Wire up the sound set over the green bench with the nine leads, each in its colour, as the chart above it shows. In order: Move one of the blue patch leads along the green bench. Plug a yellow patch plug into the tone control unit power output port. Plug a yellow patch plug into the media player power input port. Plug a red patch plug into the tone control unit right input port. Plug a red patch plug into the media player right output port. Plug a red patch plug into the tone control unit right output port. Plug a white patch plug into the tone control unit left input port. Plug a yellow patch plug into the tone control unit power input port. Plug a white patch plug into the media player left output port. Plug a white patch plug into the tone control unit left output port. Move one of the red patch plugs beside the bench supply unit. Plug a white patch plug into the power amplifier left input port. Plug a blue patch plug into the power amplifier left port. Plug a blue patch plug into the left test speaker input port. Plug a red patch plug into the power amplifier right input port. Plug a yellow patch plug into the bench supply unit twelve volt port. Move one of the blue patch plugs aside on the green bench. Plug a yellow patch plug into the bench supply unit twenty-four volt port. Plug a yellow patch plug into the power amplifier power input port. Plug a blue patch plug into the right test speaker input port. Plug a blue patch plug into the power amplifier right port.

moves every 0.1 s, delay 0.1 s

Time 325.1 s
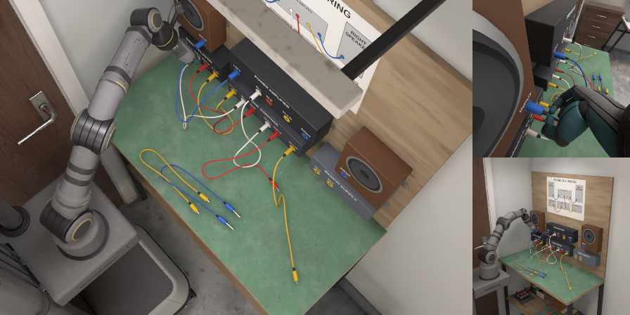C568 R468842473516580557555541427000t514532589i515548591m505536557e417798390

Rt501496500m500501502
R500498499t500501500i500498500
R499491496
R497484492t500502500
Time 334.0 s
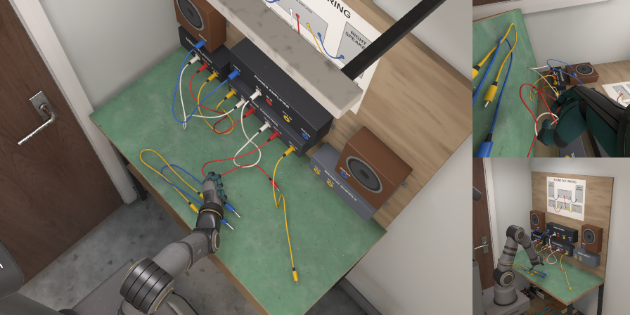C568 R489877385546573551465462586010t515523591i514555592m505537563e455787301

R506521521
R505517519
R504512514
R503507508
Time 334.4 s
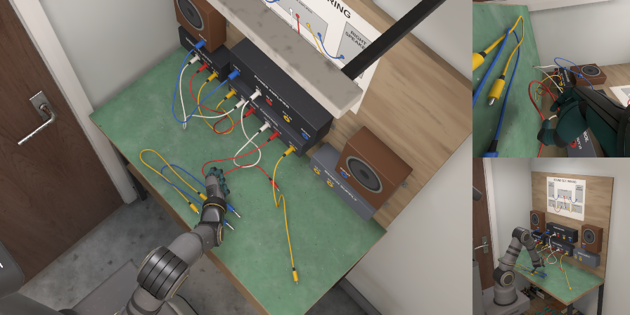C568 R490884393546573552463463585010t515523591i514555592m505537563e462792308

R502504504
hold
R501501501
hold
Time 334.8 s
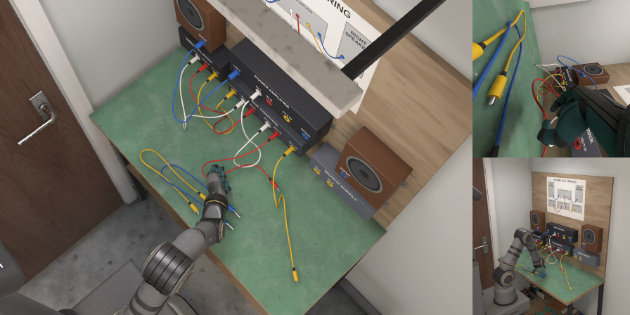C568 R491886395546573552463463585010t515523591i514555592m505537563e463794310

hold
hold
R501502503
R503504507
R504506510
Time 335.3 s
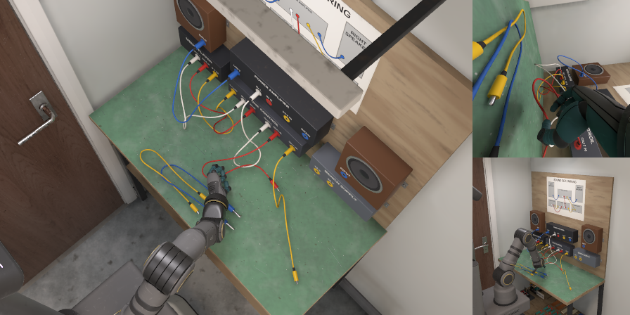C568 R491886395546573552463463585010t515523591i514555592m505537563e464795310

R504506511
R503506510
R503504508
hold
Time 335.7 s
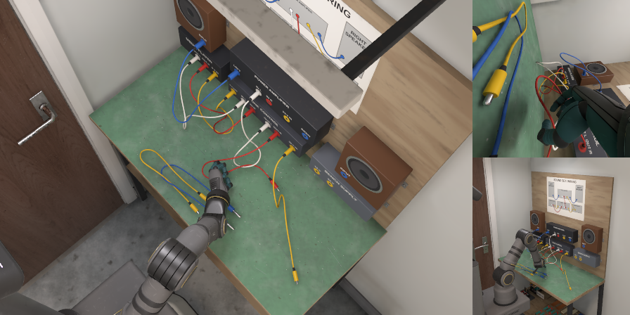C568 R492888399546573551463463585010t515523591i514555592m505537563e466797313

R501500502
hold
Rt500502500i500497500
Rt500504500i501495500
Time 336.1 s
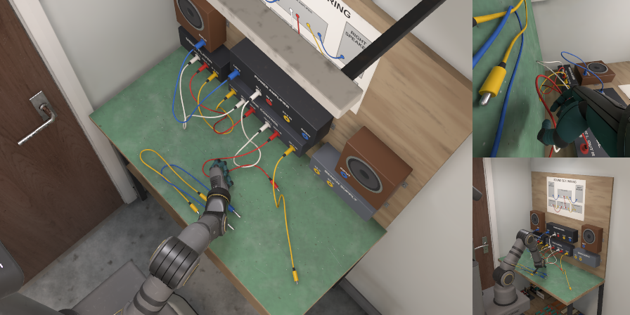C568 R492889400546573552463463585010t515523591i514555592m505537563e466798314

Ri501495500
Rt500503500i501495500
Rt500502500i500495500
Rt500502500i500495500
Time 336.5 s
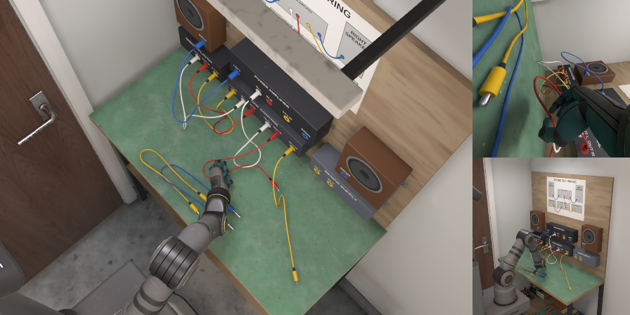C568 R492889400546573552463463585004t515527591i515550592m505537563e466798314

Rt500502500i501495500
Rt500504499i501495499
Rt500504500i501495499
Rt500504500i500495499
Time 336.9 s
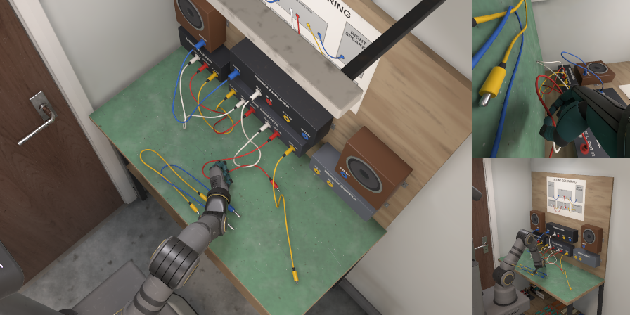C568 R492889400546573552463463585000t515529591i516544592m505537563e466798314

Rt500505499
Rt500503498i500496498
Rt501509495i502491494m500500498
Rt502514491i503487490m500500497
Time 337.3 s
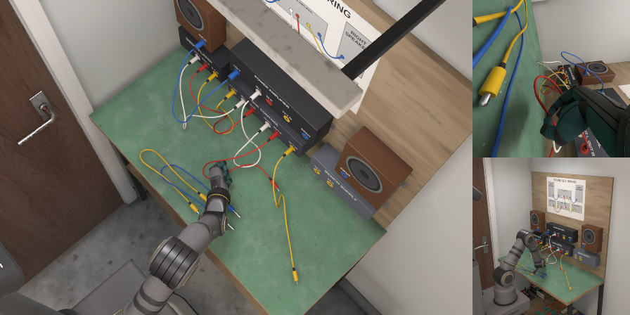C568 R492889400546573552463463585000t515530592i516543593m505537563e466798314

Rt502516490i504486489
R501497499i503486490m500500497
R501494499t501515492m500500497
R501488499i503487491
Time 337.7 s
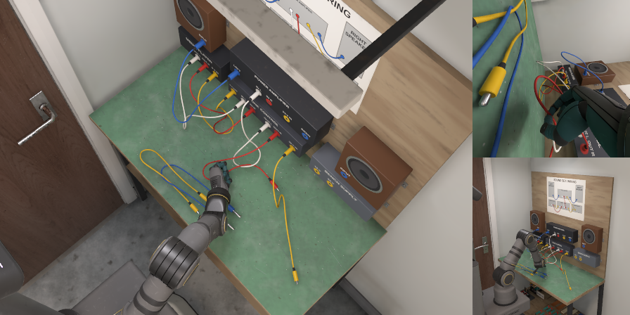C568 R492889400546573552463463585000t515531590i516542591m506537560e466798314

R500483499m500500497
R500475499
R500467499m500500498
R501462498m500500498
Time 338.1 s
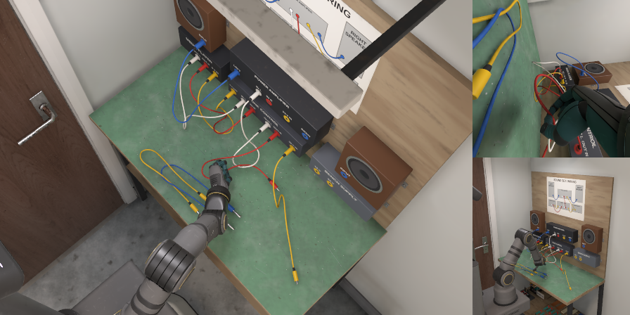C568 R492884400546573552463463585000t515531590i516543591m506537556e464795311

R501459498m500500498
R501458498m500500498
R501458499m500501498
R500458499
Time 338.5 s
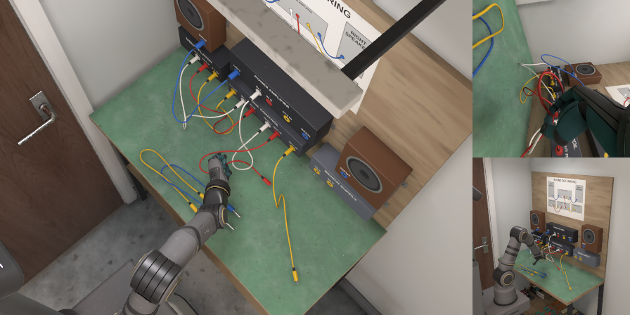C568 R492870400546573551463463585000t515531590i516543591m506537554e457789304

R500458499
R501458498
R501459498
R501463498
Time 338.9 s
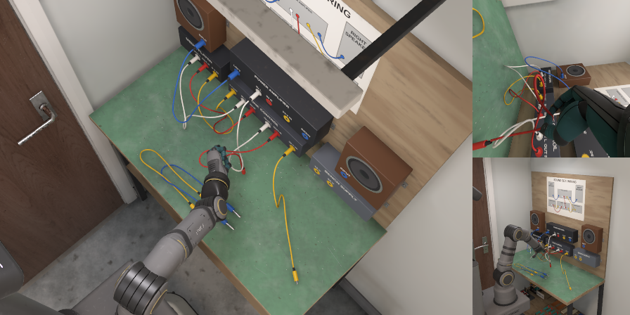C568 R492855399546573551463463585000t515531590i516543591m506538552e451785297

R500469499
R501477499
R502485500
R501492500
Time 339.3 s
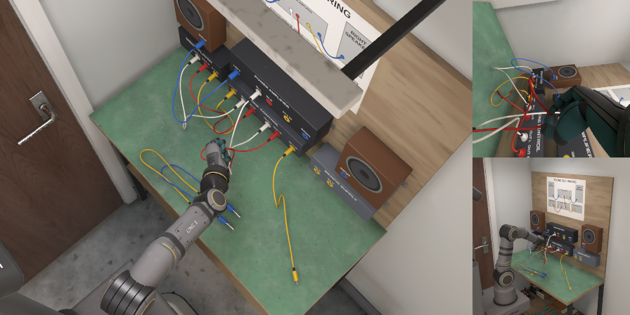C568 R492843399546573551463463585000t515531590i516543591m506538552e446783293

hold
hold
hold
hold
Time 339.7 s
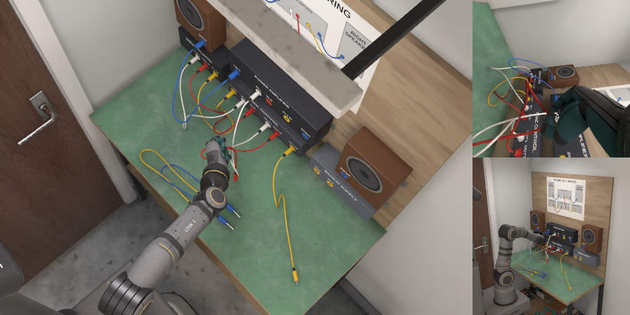C568 R492842399546573551463463585000t515531590i516543591m506538552e445783293

hold
hold
hold
hold
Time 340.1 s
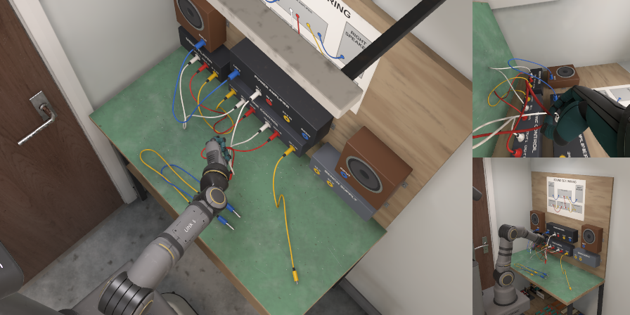C568 R492842399546573551463463585000t515531590i516543591m506538552e445783293

hold
hold
hold
hold
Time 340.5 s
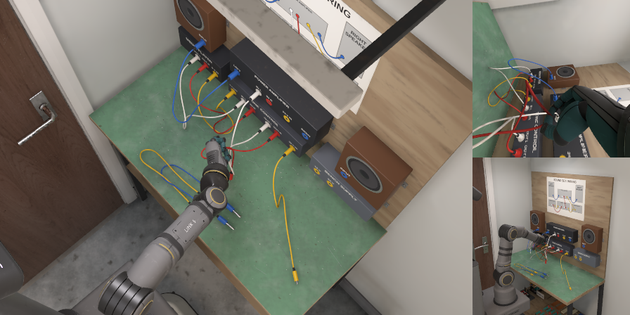C568 R492842399546573551463463585000t515531590i516543591m506538552e445783293

hold
hold
hold
hold
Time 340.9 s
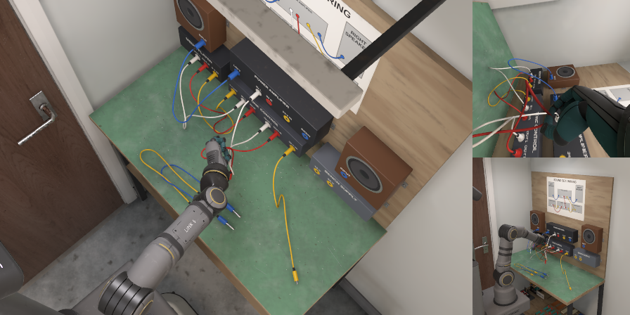C568 R492842399546573551463463585000t515531590i516543591m506538552e445783293

hold
hold
hold
hold
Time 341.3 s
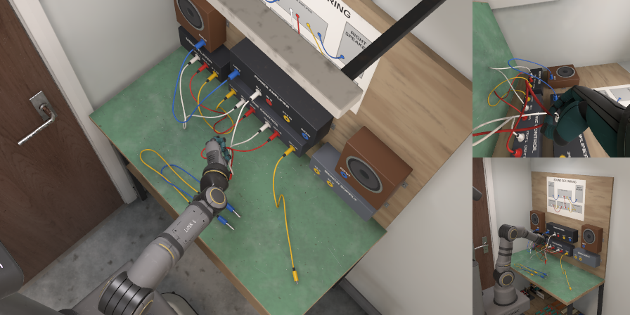C568 R492842399546573551463463585000t515531590i516543591m506538552e445783293

hold
hold
hold
hold
